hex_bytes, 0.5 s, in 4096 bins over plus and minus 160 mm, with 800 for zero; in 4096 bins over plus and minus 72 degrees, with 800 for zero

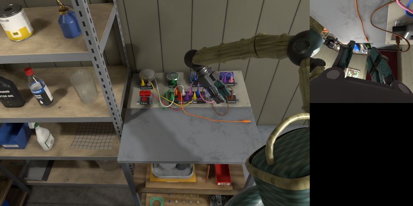R 251 880 833, 58 69 -43, 59 1 81, 45. Base. Camera 1845, -6 73 68, 100 9 0

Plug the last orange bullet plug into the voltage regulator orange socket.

7A381CC0E53C599658986800800800
